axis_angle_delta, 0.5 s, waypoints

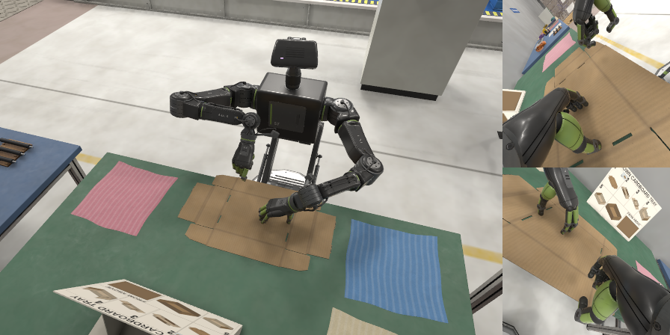R 392 -85 50, 0 -1 -100, 100 0 0, 25, tips 16 19 106, 16 75 108, 6 44 74, -10 40 66, -22 39 60. L 538 81 17, 0 0 -100, 0 100 0, 73, tips 15 -3 125, 21 -90 126, 4 -92 125, -12 -93 122, -26 -90 109. Base. Camera 1198 216 1014, -64 -23 -73, -31 95 -2

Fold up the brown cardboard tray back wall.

right position: -0.1 0.2 -0.3; gripper: 2.5; thumb: 0.0 0.1 0.0; index: 0.0 0.0 0.0; middle: 0.0 0.0 0.0; ring: 0.0 0.0 0.0; little: 0.0 0.0 0.0
left position: 0.0 0.0 -0.6; rotation: 0.92 0.40 0.05 0.3; gripper: 7.4; thumb: 0.0 0.1 0.0; index: 0.0 -0.1 0.0; middle: 0.0 0.0 0.0; ring: 0.0 0.0 0.0; little: -0.1 -0.4 -0.2
